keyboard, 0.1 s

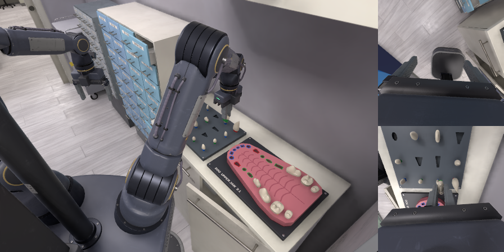R 128 559 690, 0 100 0, 74 0 67, 13. L -406 499 761, 0 100 0, 99 0 -11, 110. Base. Camera 1454, -3 66 75, 100 4 0

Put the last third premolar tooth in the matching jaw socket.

R> d15 s19 q1 x13
